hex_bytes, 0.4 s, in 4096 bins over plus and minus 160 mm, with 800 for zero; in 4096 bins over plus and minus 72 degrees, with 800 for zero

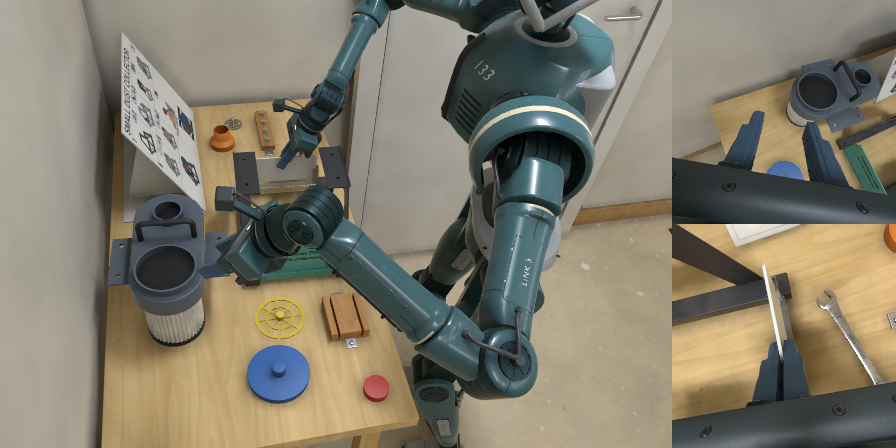R -69 984 1157, -49 87 -9, -17 0 98, 2. L -129 687 585, -65 72 26, 37 0 93, 40. Base. Camera 1084, 5 72 70, 100 -6 0

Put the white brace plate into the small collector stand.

7C1804878800800800FF2800800800800800800A29800800800
